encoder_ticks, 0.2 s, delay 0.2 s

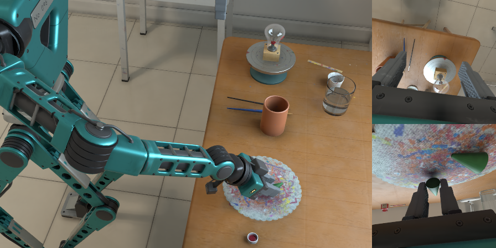R joints 79 30 -112 60 -91 17 -171, 681 -181 29, 63 32 -71, -45 89 1, 24. L joints 105 43 -92 87 -79 98 -135, 497 224 270, 0 0 -100, 0 100 0, 94. Torso joints 134. Camera 598 -942 1039, -12 67 -73, 99 17 0
2950,2391,773,2729,1012,2238,104,24,3243,2533,996,3043,1146,3165,516,94,134

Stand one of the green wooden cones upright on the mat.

2945,2396,765,2736,996,2227,121,22,3243,2533,996,3043,1146,3165,516,94,134
